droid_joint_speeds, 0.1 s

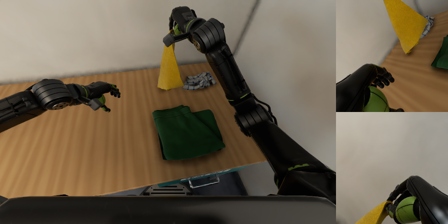R joints 58 13 -35 98 14 -61 28, 649 -20 1164, 66 24 -71, 67 25 70, 0, tips 17 44 122, 20 58 125, 2 48 127, -13 47 122, -27 49 109. L joints 59 74 -65 129 51 -53 42, 448 239 969, 16 -5 -99, -92 34 -17, 60, tips 15 -10 125, 21 -84 126, 4 -85 125, -12 -85 122, -27 -87 109. Torso joints 430. Base. Head 0 54. Camera 96 2 1389, 58 0 -81, 0 -100 0

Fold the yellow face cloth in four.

[0.30, 0.08, -0.27, 0.23, -0.44, -0.48, 0.58, 1.00, 0.000, 0.000, 0.000, 0.000, 0.000, 0.000, 0.000, 0.000, 0.000, 0.000, 0.000, 0.000, 0.000, 0.000, 0.000, -0.02, 0.00, -0.01, 0.00, -0.04, 0.02, 0.01, 0.38, 0.000, 0.000, 0.000, 0.000, 0.000, 0.000, 0.000, 0.000, 0.000, 0.000, 0.000, 0.000, 0.000, 0.000, 0.000, 0.010, 0.000, 0.000, 0.00, 0.00, 0.00]
